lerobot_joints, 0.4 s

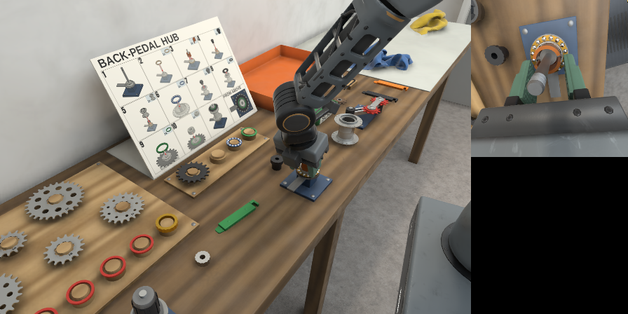R joints 4 23 124 -37 41 -53, 413 -100 71, -7 -40 -91, -98 18 0, 37. Torso joints 512. Camera 256 519 548, 38 -71 -59, -89 -46 -2
{"j1.pos": 3.9, "j2.pos": 23.5, "j3.pos": 124.4, "j4.pos": -37.4, "j5.pos": 41.3, "j6.pos": -53.0, "grip.pos": 40, "t1.pos": 512.0}

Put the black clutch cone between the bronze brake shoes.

{"j1.pos": 3.9, "j2.pos": 20.7, "j3.pos": 124.1, "j4.pos": -35.2, "j5.pos": 44.0, "j6.pos": -55.7, "grip.pos": 40, "t1.pos": 512.1}
